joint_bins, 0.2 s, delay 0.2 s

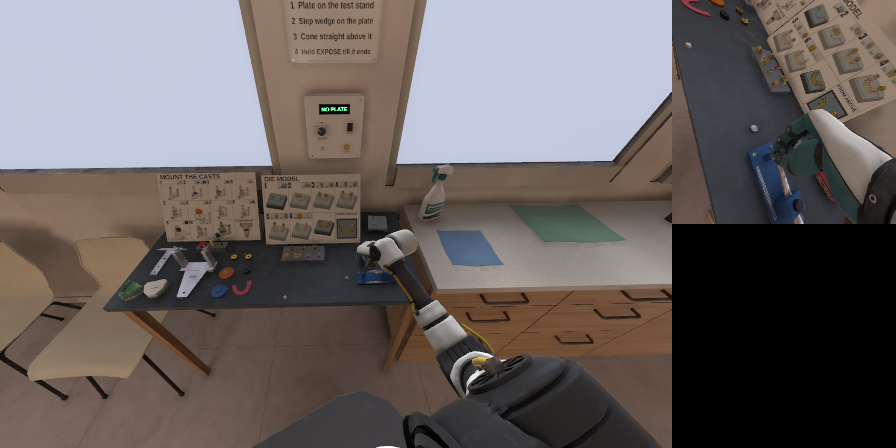R joints 9 28 96 36 -68 -13, 488 -357 72, 0 0 -100, 96 26 0, 0, tips 15 39 124, 24 52 125, 6 56 126, -10 41 60, -21 41 55. Torso joints 458. Base. Head -26 41. Camera 67 -41 729, 68 -32 -66, -43 -90 0

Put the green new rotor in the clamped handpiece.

128 127 127 128 129 127 0 128 128 128 128 128 128 128 128 128 128 128 128 128 128 128 128 128 128 128 128 128
